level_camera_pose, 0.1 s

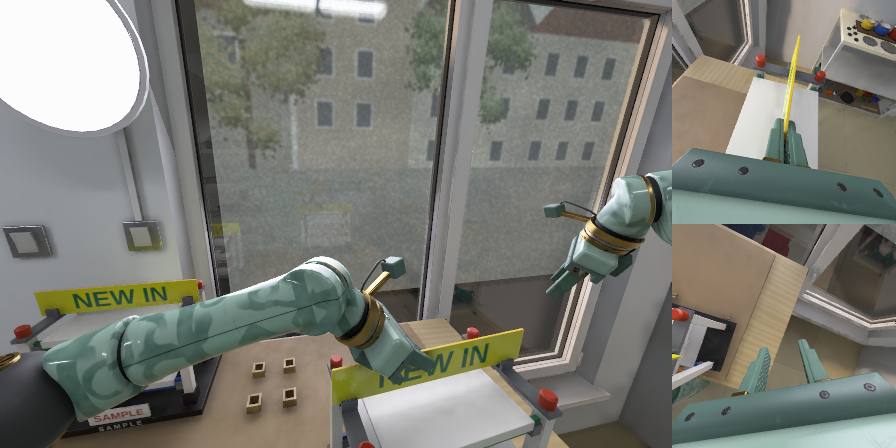R 451 249 453, -7 91 42, 70 -25 67, 40. L 130 292 305, 74 65 19, 26 0 -97, 3. Base. Head -10 15. Camera 607, 0 26 97, 100 0 0
R613562363493591542570475567040 L533573326574565519526500403003 B500500500 E500500

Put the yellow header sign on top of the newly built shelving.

L532574326574565519526500403000 E499500
